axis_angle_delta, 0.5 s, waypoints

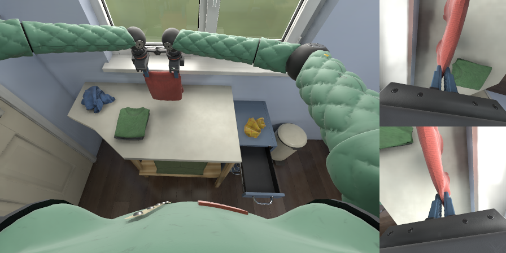R 834 71 1040, 14 -1 -99, 99 -3 14, 8. L 841 229 1040, 14 0 -99, -99 3 -14, 7. Base. Head 0 57. Camera 138 3 1633, 53 0 -85, 0 -100 0

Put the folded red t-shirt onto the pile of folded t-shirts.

right position: 0.7 20.2 0.2; rotation: 0.73 -0.68 -0.12 0.2; gripper: 0.4
left position: 0.7 20.3 0.2; rotation: 0.87 0.50 0.05 0.1; gripper: 0.6
base: 0.0 0.0 -0.1
head: 0.1 0.0
